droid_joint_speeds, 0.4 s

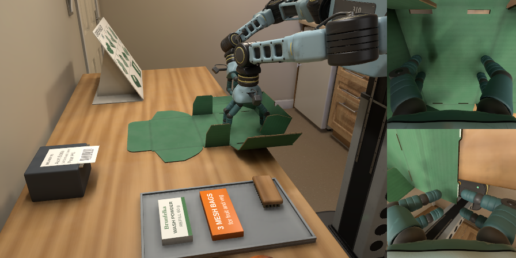R joints 54 81 -77 115 -69 54 -70, 380 -226 884, 0 59 -80, -1 -80 -59, 28, tips 18 -22 109, 19 22 109, -19 22 109, -19 -22 109. L joints 91 26 -106 99 -91 75 72, 442 57 895, 0 0 -100, 100 -1 0, 106, tips 19 61 131, 19 -62 131, -19 -62 131, -19 61 131. Torso joints 710. Base. Camera 738 911 1322, -14 -89 -44, -99 16 -2

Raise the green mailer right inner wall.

[0.22, -0.11, -0.15, 0.09, -0.02, -0.04, 0.22, 0.74, 0.000, 0.000, 0.000, 0.000, 0.000, 0.000, 0.000, 0.000, 0.000, 0.000, 0.000, 0.000, 0.00, 0.00, 0.00, 0.00, 0.00, 0.00, 0.00, 0.08, 0.000, 0.000, 0.000, 0.000, 0.000, 0.000, 0.000, 0.000, 0.000, 0.000, 0.000, 0.000, 0.001, 0.000, 0.000, 0.000]
